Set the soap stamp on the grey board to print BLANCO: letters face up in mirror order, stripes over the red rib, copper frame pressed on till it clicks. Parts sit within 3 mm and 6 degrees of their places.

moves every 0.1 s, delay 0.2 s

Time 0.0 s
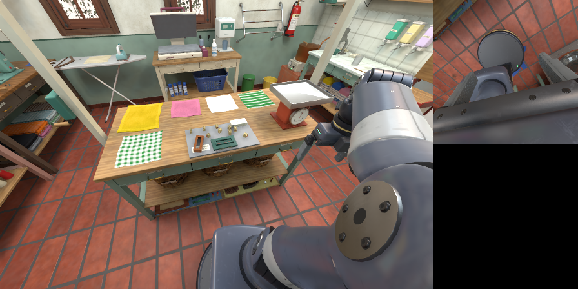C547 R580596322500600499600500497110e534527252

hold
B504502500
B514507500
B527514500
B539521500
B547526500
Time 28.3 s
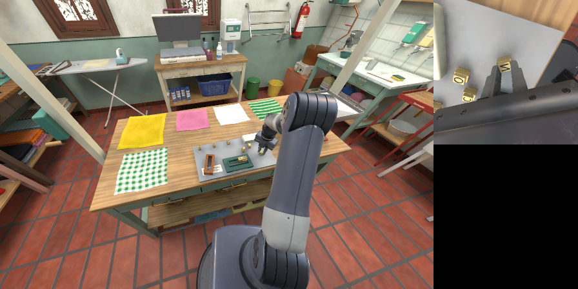C547 R563666384500600500574500433019e551552322

hold
R500490499500501501500
R500479499500502501500
R498470498500505500500
R492468496500509500500
R478474490500513500500
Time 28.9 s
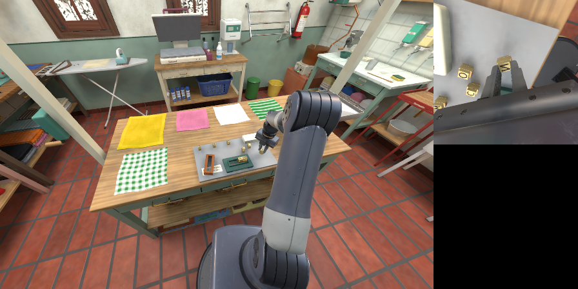C547 R562659384499600500571501430019e550549318

R464486484500515500500
R455494481500517500500
R453498480500519500500
R452499480500519501500
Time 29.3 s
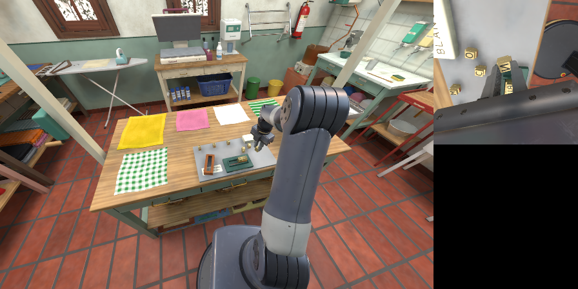C547 R548652378500600500554500416019e543542311

R454500480500517501500
R457503481500514501500
R465506484500510501500
R481511491500505501500
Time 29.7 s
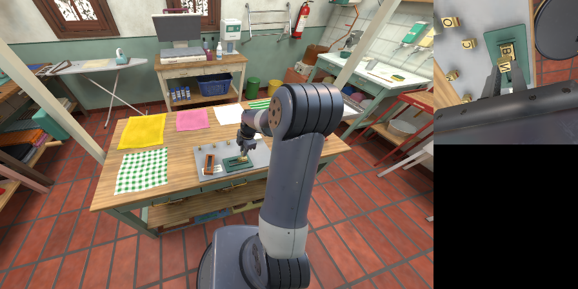C547 R528652370500600500531501405019e535539305

R495514496
R501510499
R501503500500500500500
hold
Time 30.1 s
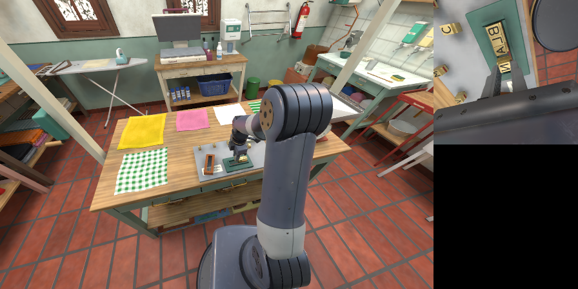C547 R523657367499600500526500403019e533540307

hold
R503501500
R505504500
R504505500
R502504500
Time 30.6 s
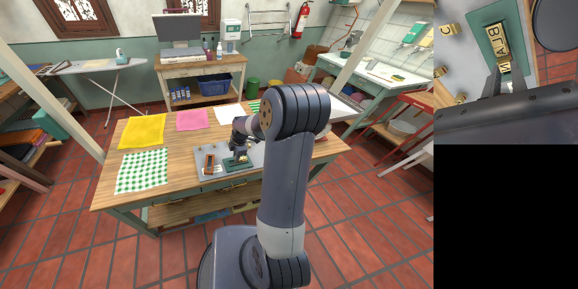C547 R524658368499600500526501404019e533540308

R501503500
R501503500
R501503500
R500503499
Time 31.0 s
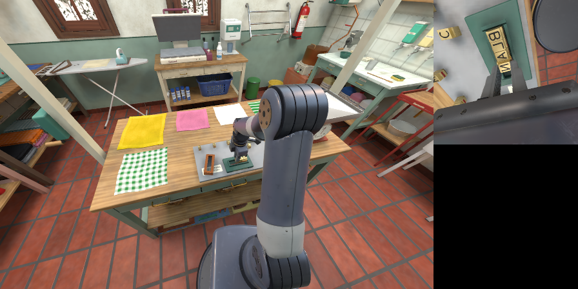C547 R525660368499600500526500403019e533541309

R500503499
R501503499
R501502499
hold
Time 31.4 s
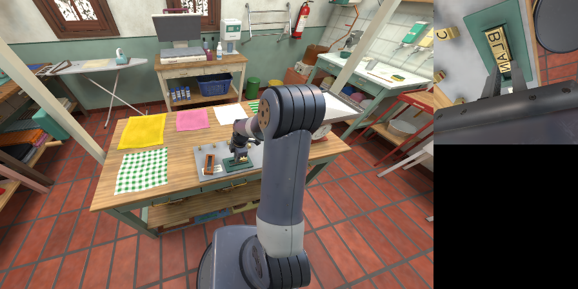C547 R525662368499600500526501403019e533542310

hold
hold
hold
hold
R500500500
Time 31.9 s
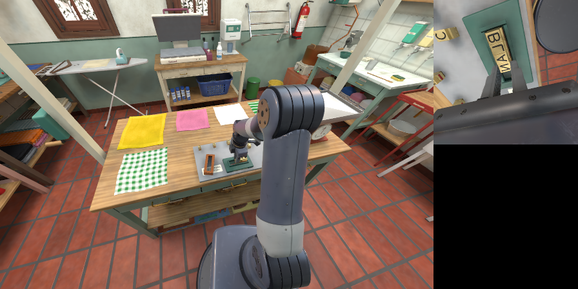C547 R525662368499600500526501404019e533542310

hold
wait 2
R500500499500500500510
hold
hold
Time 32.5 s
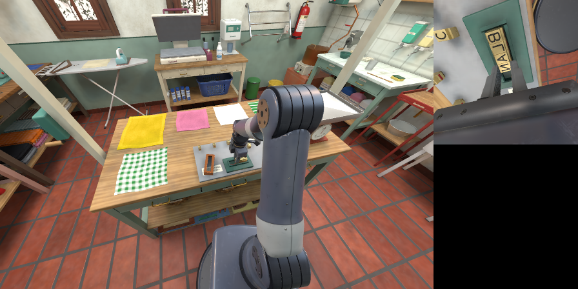C547 R525662368500600500526500404021e533542310

hold
R501495499500501500506
R501486500
R505481507500501500500
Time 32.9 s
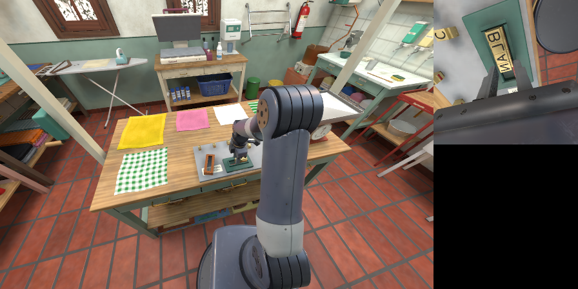C547 R525662368500600500526500403035e533542310

R512481519501503500500
R519486530500504500500
R523494537500505500500
R524500539500505500500
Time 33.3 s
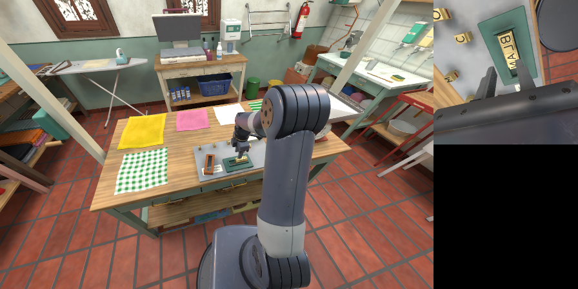C547 R529654376500600500522500402035e535542311

R523503536500505500500
R517507527
R509512514501501500500
R503512504
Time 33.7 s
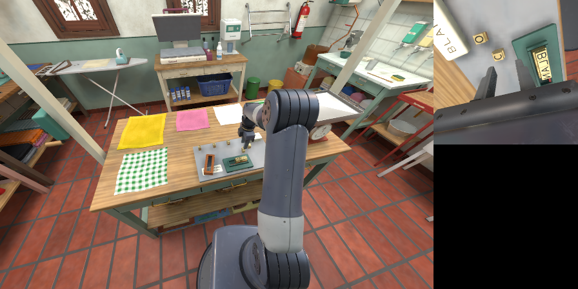C547 R538656391499600500515500401035e539550321

hold
hold
hold
R501499499
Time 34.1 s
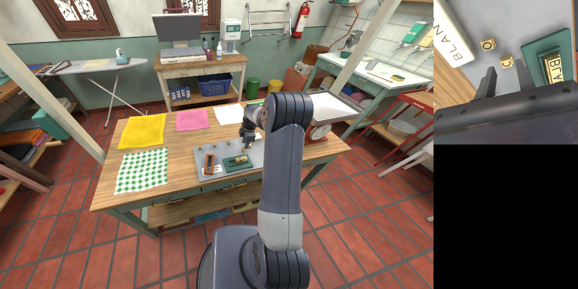C547 R539659393500600500515500401035e539552323

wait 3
R501506499500501500500
R501513499
R500515498500501500500
R500513499500501500493
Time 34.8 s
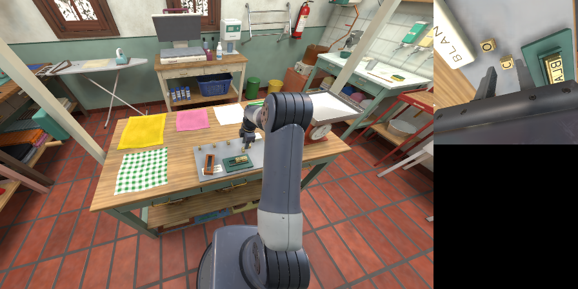C547 R539662393500600500514500401035e539553324

R500508499
R501503499
hold
hold
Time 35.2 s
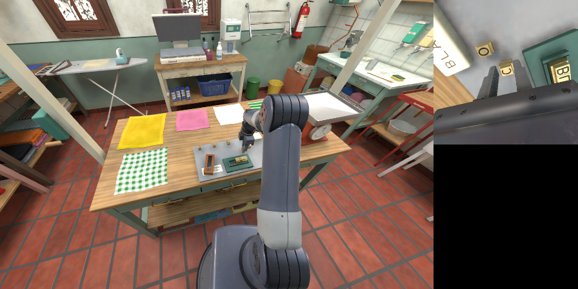C547 R539666392500600500514500401028e539555326

R500499499500500500484
hold
hold
hold
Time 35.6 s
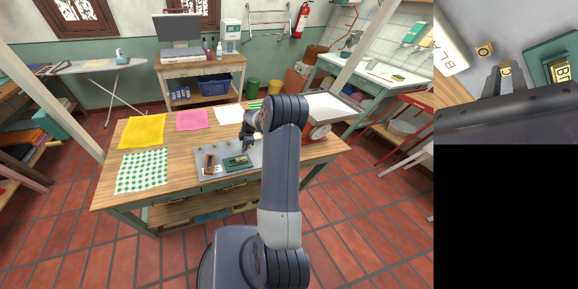C547 R539666392500600500514500401019e539555326

R500499499500500500492
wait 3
R501491499501493501500
R501482499501484500500
R500477499500474500500
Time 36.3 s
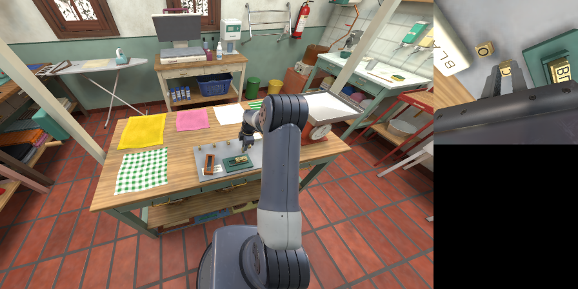C547 R539665392499600500518500402019e539554325

R499476498499464500500
R498479496500460500500
R496483493500460500500
R493489489500460499500
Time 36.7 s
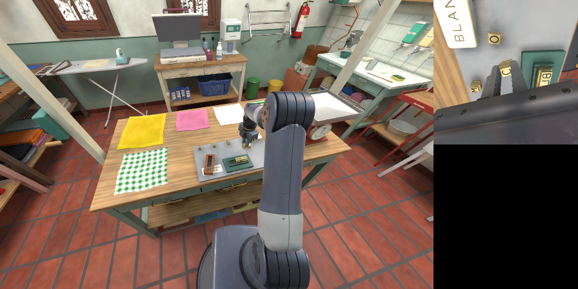C547 R538656392499600500562501422019e539550321

R492493488500459499500
R491496487500459500500
R491498488500460500500
R491499487500459500500
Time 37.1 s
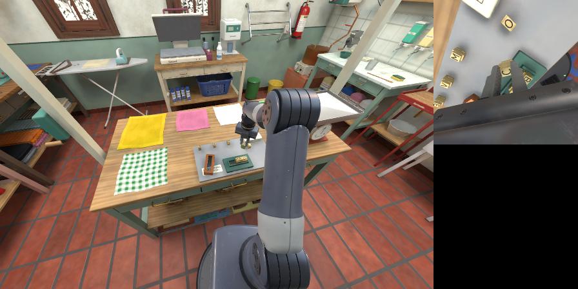C547 R535652387500600500596500472019e537547317

R491499487499459500500
R491499488499460500500
R491499488500459500500
R491499488501459500500
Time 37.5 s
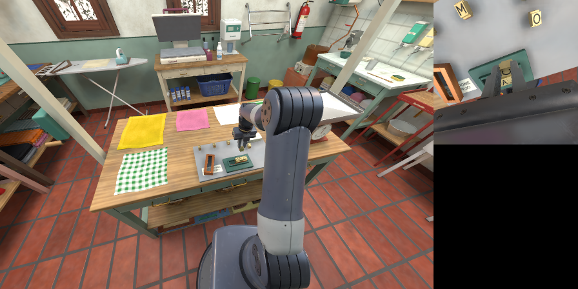C547 R531653382500600499594501533019e536545314

R491499487500459500500
R491499486500459500500
R491499486500459500500
R490499486500460499500
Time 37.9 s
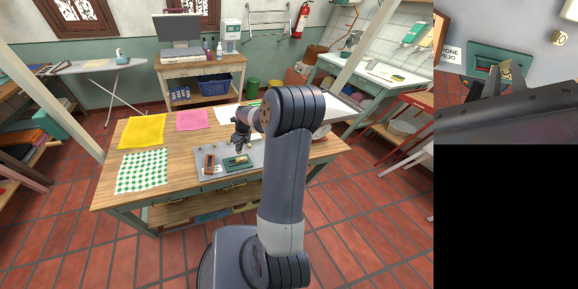C547 R527652377500600499557501582019e534542310

R489499485500460499500
R487500483500459500500
R488503482500461500500
R492509486500474500500
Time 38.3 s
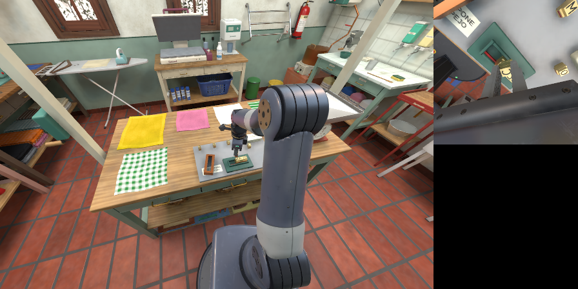C547 R522653370501600499500501600019e532540306

R498514492500487500500
R500510496
R501502498500499500500
R501499499
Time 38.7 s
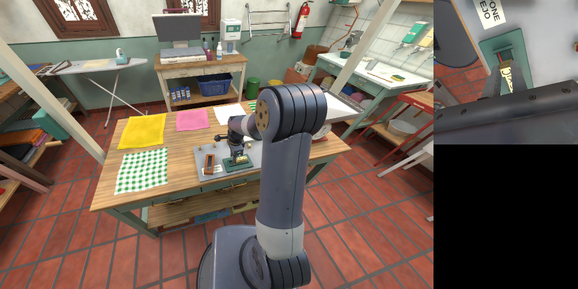C547 R520657366501600500474501597019e531540306

hold
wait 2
R502502500
R503505501
R503506501
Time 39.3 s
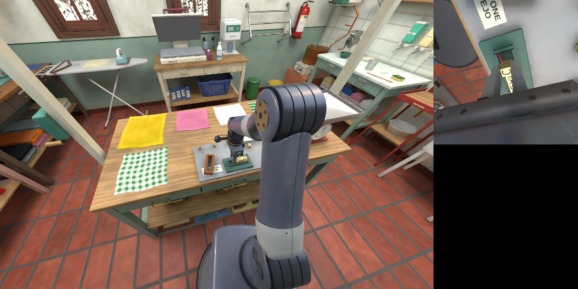C547 R520657366501600500474501597019e531540307

R501505500
R500503500
R500503500
R500503500
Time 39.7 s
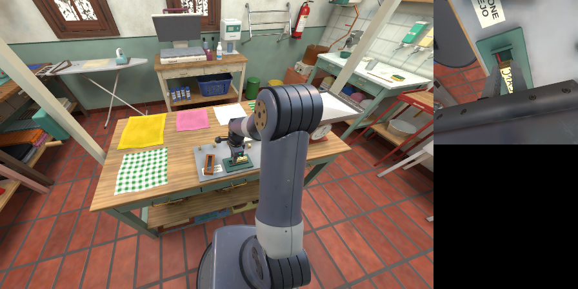C547 R520660367501600499474501597019e530541309

R500503500
R501503500
R501503500
hold
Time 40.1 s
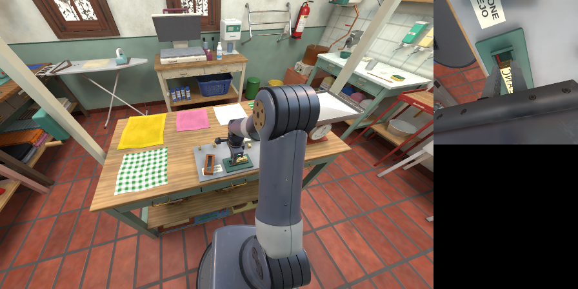C547 R520662367501600499474501597019e530542310

hold
R500500500500500500510
hold
hold
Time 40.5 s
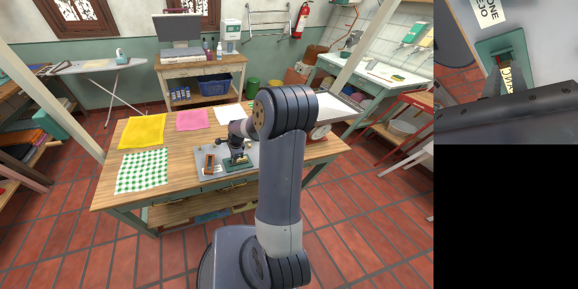C547 R520662367501600499474501597020e530542310

hold
R501498499501500501506
R501491499
R503483501500500500500
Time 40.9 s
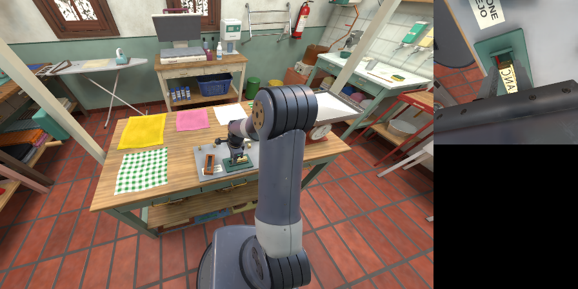C547 R520662367501600499474501597033e530542310

R512483513500501500500
R523488525500503500500
R530495533500504500500
R532498536500504500500
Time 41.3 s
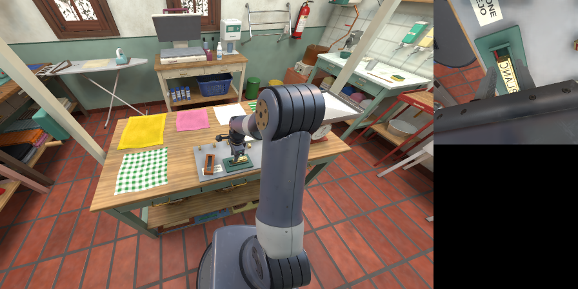C547 R524657371500600500475500597035e533542310

R532499536500504500500
R532499536500504500500
R530500534500503499500
R527501530500502499500
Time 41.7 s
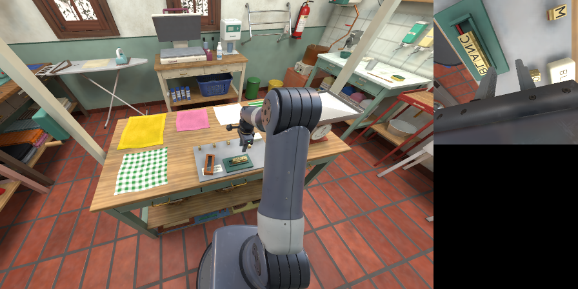C547 R537656387500600499481501598035e539549320

R519506520501502500500
R510510510501501500500
R504507503
R501502500
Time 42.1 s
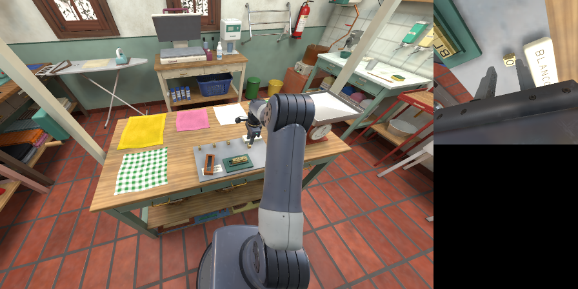C547 R546658399500600499484501599035e543556327

hold
hold
hold
hold
hold
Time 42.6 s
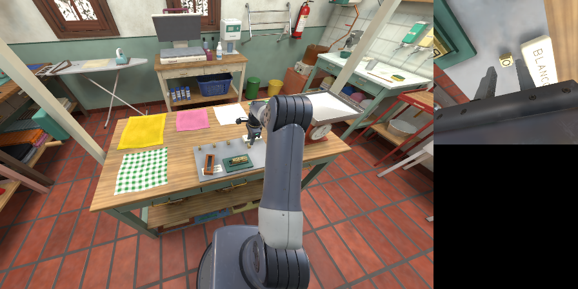C547 R547659399501600500484501599035e543557327

R500499499
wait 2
R499507499500502500500
R498514499500504500500
R498516499
R499513498500500500493
R500508498
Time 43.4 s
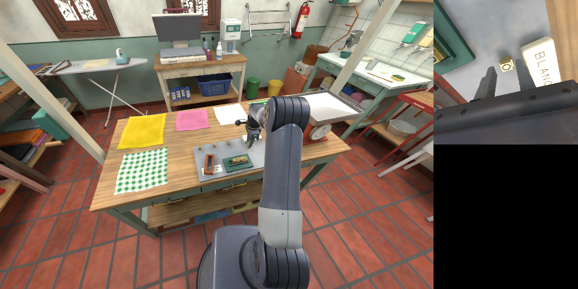C547 R546664399501600499488501599035e543559329

hold
hold
R500499499500501500484
hold
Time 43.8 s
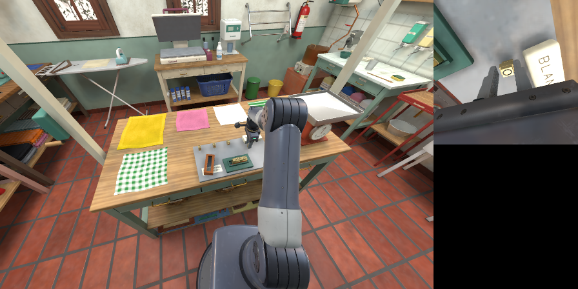C547 R546667399501600499487501599028e542560330

hold
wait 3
R501490499501499500500
R500480499
R497470496500499500500
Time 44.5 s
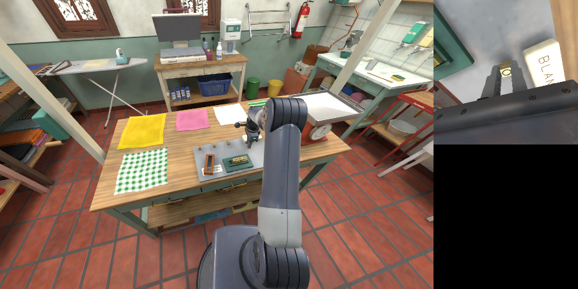C547 R546666399501600499488501599019e542559329

R493467492500498500500
R482476481500497500500
R471488469500496500500
R466495464500495500500
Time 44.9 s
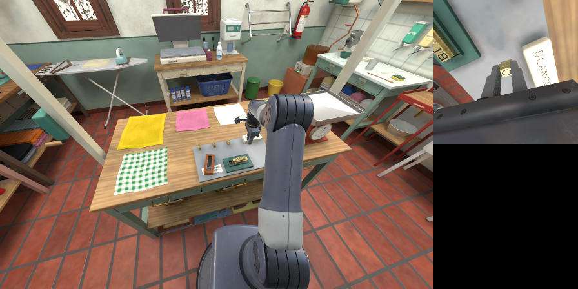C547 R543654397501600500485500599019e540551322

R465498462499495501500
R464500462499496501500
R464500462500496500500
R466500464500496500500
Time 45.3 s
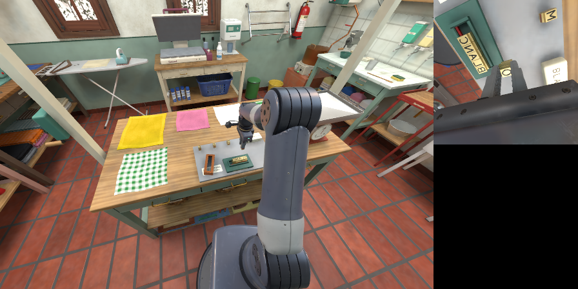C547 R529653381501600500478501598019e534543312

R472503469
R483509479500499501500
R495513491500499501500
R500510497
